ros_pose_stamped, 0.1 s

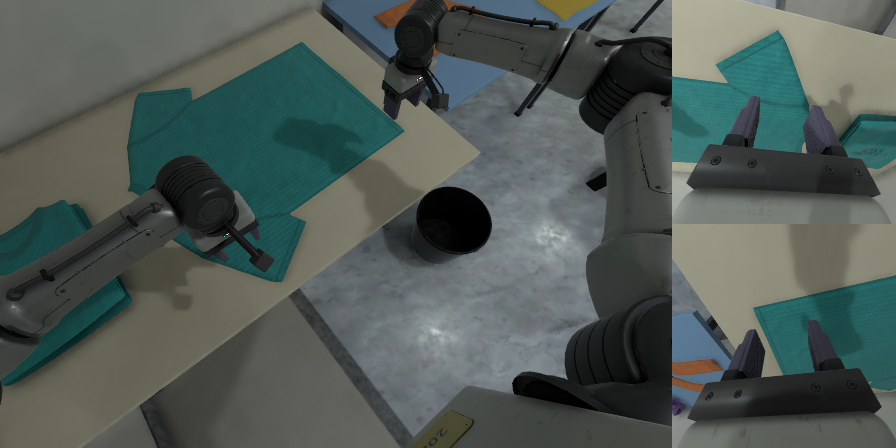R 534 -469 186, -1 0 -100, 0 100 0, 55. L 472 -9 186, 0 0 -100, 0 100 0, 55. Base. Head -37 66. Camera 207 -36 704, 32 -24 -92, -60 -80 0
right_pose: {position: {x: 0.5341, y: -0.4688, z: 0.1862}, orientation: {x: 0.000, y: -1.000, z: -0.001, w: 0.003}}
right_gripper: {position: 0.0547}
left_pose: {position: {x: 0.4720, y: -0.0094, z: 0.1862}, orientation: {x: 0.002, y: -1.000, z: -0.001, w: 0.001}}
left_gripper: {position: 0.0555}
base: {forward: 0.0000, left: 0.0000, turn_left: 0.000}
head: {pan: -0.648, tilt: 1.157}

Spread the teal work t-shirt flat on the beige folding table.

right_pose: {position: {x: 0.5517, y: -0.4884, z: 0.1492}, orientation: {x: 0.000, y: -1.000, z: 0.002, w: 0.000}}
right_gripper: {position: 0.0497}
left_pose: {position: {x: 0.4596, y: -0.0226, z: 0.1492}, orientation: {x: -0.002, y: -1.000, z: -0.001, w: 0.001}}
left_gripper: {position: 0.0505}
